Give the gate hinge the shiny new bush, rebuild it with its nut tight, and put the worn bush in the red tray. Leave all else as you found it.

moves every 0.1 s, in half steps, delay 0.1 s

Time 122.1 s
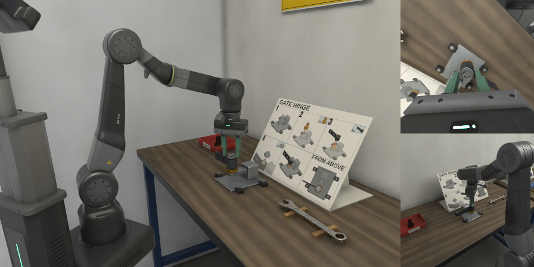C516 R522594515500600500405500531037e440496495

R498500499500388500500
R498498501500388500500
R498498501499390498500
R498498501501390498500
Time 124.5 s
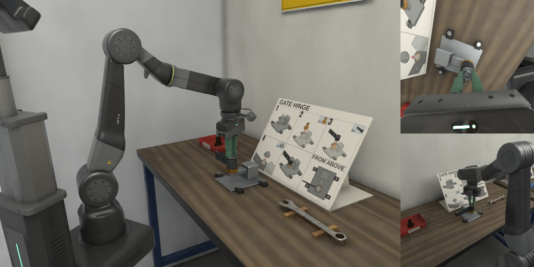C516 R522594515500600500422500438018e440496495

R498500499500612500500
R498500499500614500500
R498500499500614500500
R496500499500614500500
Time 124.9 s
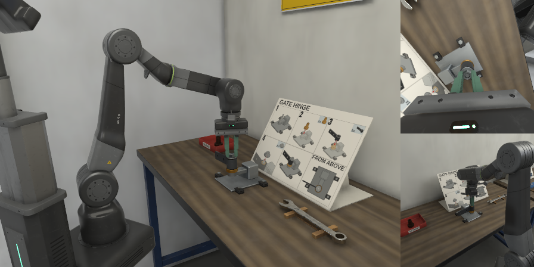C516 R522594515500600500402500518018e440496495

R496500499500614500500
R496500499500614500500
R496500499500614500500
R496500499500614500500
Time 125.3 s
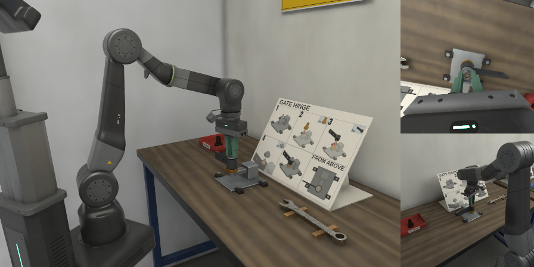C516 R522594515501600500441500580018e440496495

R496500499500614500500
R496500499500614500500
R496500499500614500500
R496500501500614500500
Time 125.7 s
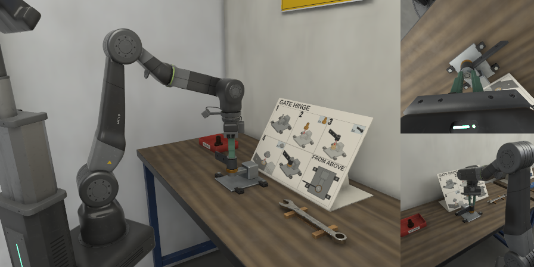C516 R522595515500600500533500595018e440496495

R496500501500614500500
R496500501502614499500
R496500501502614499500
R496500501500614500500
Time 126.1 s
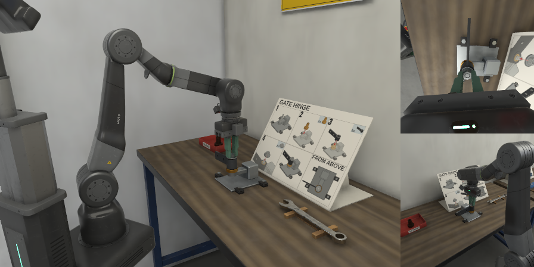C516 R522595514500600500593500537018e440496495

R496500501500602500500
R496500501500584500500
R496500501500558500500
R496500501500526500500
